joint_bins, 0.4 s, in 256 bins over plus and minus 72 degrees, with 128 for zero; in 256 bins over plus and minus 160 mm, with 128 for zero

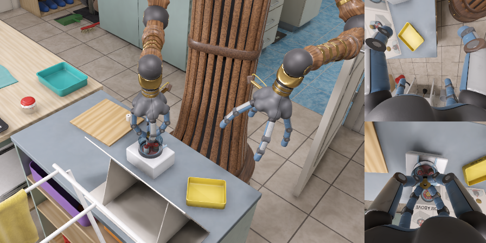R joints 8 16 -26 85 7 -99 -10, 641 -118 158, 0 0 -100, 88 48 0, 24, tips 0 -22 179, 22 -1 179, 1 22 179, -22 0 179. L joints 67 45 -92 102 55 -85 47, 633 247 264, 9 -25 -96, -97 -23 -3, 195, tips 0 110 179, 110 0 179, 0 -110 179, -110 0 179. Torso joints 655. Camera 1584 241 1069, -74 -19 -64, -29 95 5

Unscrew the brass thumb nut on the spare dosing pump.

136 130 117 128 132 128 54 12 128 128 128 128 128 128 128 128 128 127 127 129 128 128 128 128 128 128 128 255 128 128 128 128 128 128 128 128 128 128 128 128 128
